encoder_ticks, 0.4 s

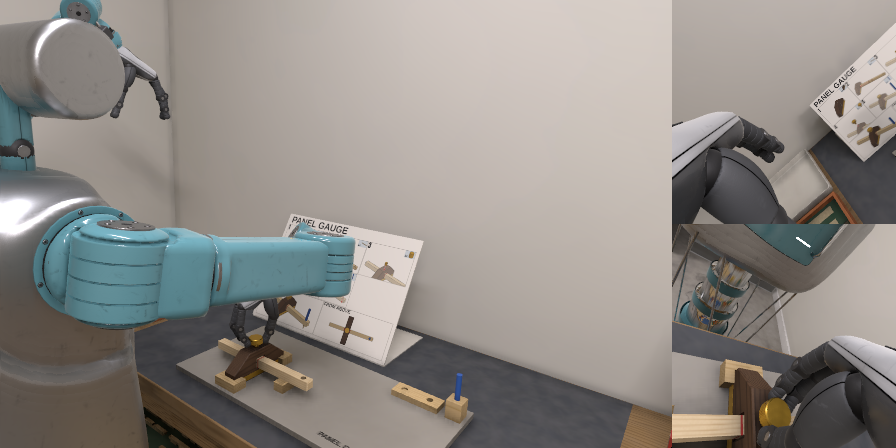R joints 86 10 -93 61 121 -84 -97, 449 -15 92, 0 0 -100, -82 58 0, 21, tips 15 28 124, 24 65 125, 7 64 125. L joints 136 55 -71 96 95 -111 42, 407 303 534, 0 0 -100, -100 0 0, 96, tips 15 12 123, 21 -106 124, 4 -106 125. Torso joints 345. Base. Camera -184 -694 553, 77 59 -23, 61 -79 4
3027,2158,985,2745,3428,1088,940,21,15,28,124,24,65,125,7,64,125,3600,2672,1237,3140,3126,781,2531,96,15,12,123,21,-106,124,4,-106,125,345,0,0,2048

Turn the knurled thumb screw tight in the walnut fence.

3055,2331,932,3034,3337,1443,1442,6,18,55,114,22,50,120,6,50,119,3600,2672,1237,3140,3126,781,2531,96,15,12,123,21,-106,124,4,-106,125,345,0,0,2048
